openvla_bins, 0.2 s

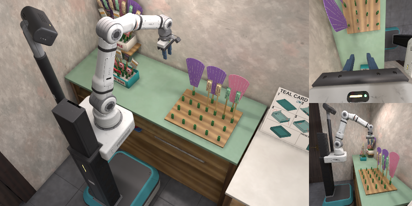R 76 -283 1750, 11 65 75, -57 66 -48, 37. Base. Camera 1566, -5 -62 -78

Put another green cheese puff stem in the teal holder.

159 145 115 129 127 128 87 128 128 128
